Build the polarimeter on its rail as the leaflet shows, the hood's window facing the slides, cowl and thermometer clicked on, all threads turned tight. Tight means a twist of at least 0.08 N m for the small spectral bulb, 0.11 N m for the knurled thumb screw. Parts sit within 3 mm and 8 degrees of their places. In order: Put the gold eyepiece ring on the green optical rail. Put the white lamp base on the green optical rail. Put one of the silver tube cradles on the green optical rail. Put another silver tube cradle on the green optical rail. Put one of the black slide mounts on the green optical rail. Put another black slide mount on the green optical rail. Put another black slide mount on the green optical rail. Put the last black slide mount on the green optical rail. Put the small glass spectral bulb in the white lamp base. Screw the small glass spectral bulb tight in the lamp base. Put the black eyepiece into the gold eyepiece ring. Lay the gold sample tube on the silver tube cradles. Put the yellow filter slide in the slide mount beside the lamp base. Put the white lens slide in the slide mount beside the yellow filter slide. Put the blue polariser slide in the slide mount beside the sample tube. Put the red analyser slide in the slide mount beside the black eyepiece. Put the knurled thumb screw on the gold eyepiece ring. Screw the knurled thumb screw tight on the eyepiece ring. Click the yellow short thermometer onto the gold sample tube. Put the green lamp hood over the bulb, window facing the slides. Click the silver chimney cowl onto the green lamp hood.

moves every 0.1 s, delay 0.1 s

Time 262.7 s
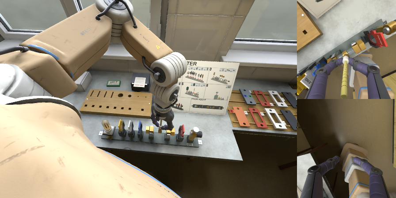C550 R603612223499600499461499408035t500474646i500525647e622523179 L512630314502600500581498442008t500511643i500487645e474533344 E541550

L498491500t500473484i500544470
L498488498t500478489i500538478
L498490498t500482492i500533482
Lt500483493i500530484
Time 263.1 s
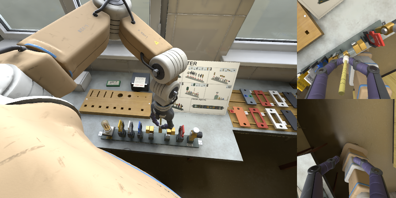C550 R603612222499600499461499408035t500474646i500525647e622522178 L511626314502600500581498442009t500512645i500487646e473531343 E541550

Lt500484492i500528485
Lt500484493i500526487
Lt500485493i500525488
Li500524488
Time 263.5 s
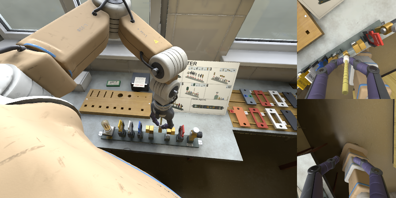C550 R603612222499600499461499408035t500474646i500525647e622522178 L511626314502600500581498442009t500513645i500487646e473531343 E541550

Lt500486494
L499501499i500523489
L499504500
L499505500
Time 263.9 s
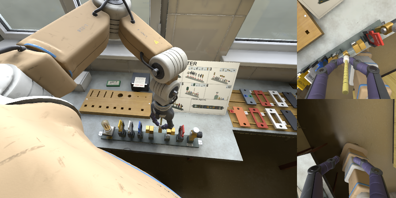C550 R603612222499600499461499408035t500474646i500525647e622522178 L511627314502600500581498442010t500513645i500487647e474532343 E541550

L499504499
L499502499
hold
hold
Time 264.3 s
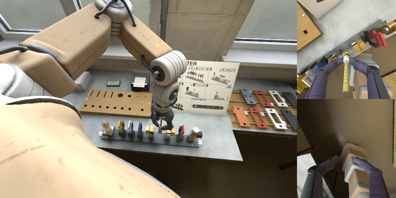C550 R603612222499600499461499408035t500474646i500525647e622522178 L511629314502600500581498442010t500513645i500487647e474533343 E541550

R501494499500498499500t500488500i500512500 Lt500493497i500512495
R504488499500496498500t500480500i500520500 L498498500t500499500i500501500
R512481498500491495500e496484494 Lt500502500i500498500
R521474497501485492500e491478493 L499498500t500504500i500496500
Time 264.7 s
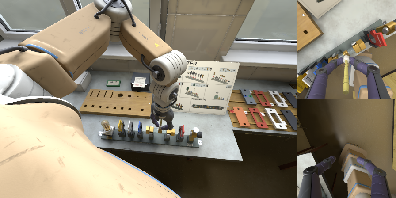C550 R607607222504600500470501404071t500456646i500543647e621519176 L511629314502600500581498442014t500515646i500485647e474533343 E541550

R529465496500479489500e489473488 L499493500t500507500i500493500
R533462495499477487500e487473487 L499486499t500507500
R532464495498479487500e488476489 L498477499t500503500
R527472496497483489500e492484492 L498470500i500499499
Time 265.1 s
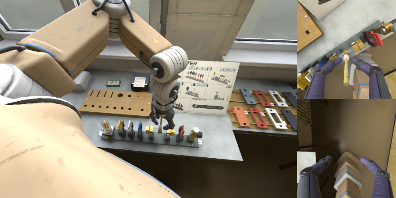C550 R619594220519598502498503400074t500454646i500545647e616509170 L511624314503600500581498442027t500522646i500479647e473529343 E541550

R517487497498488493500e496494498 L498461500
R507502499499493496500e501501502 L497455501e487465495
R501505499e502503504 L492449504e480456492
L484448508e471458492
